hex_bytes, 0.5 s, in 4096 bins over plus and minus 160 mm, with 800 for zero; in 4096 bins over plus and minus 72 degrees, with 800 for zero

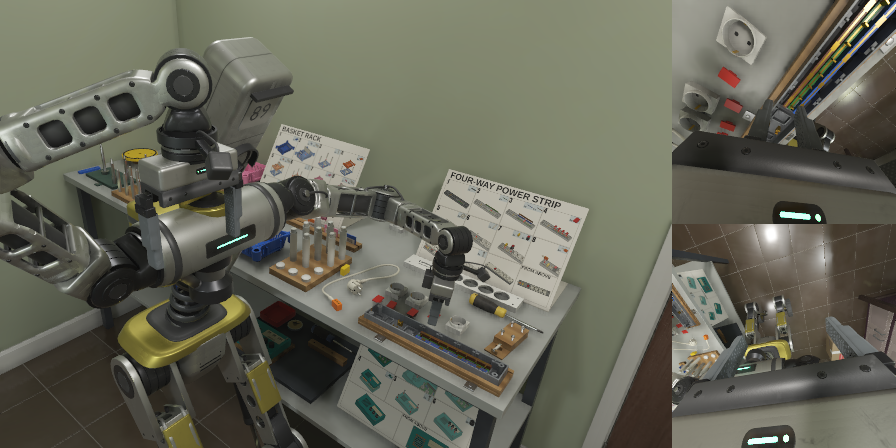R -166 322 569, 0 100 0, -64 0 -77, 110. L 274 715 961, -8 100 2, -28 0 -96, 31. Base. Camera 793, 2 45 89, 100 -5 0

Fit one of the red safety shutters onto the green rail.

80080080080080080000047B4C282774F71A3D0B6F800800800
